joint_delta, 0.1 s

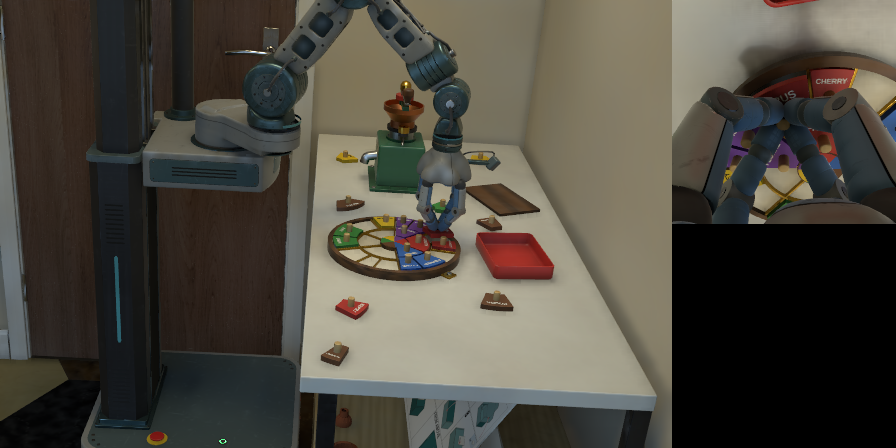R joints 49 -37 27 116 0 37 127, 516 -198 54, 0 0 -100, -75 -66 0, 7, tips 0 -13 156, 12 0 157, 0 13 157, -13 0 157. Torso joints 591. Base. Camera 249 -1911 783, 3 92 -40, 100 -1 6

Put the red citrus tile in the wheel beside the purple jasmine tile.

R500500507500500493495493t500509496i483500490m500484491r517500490 B500500500
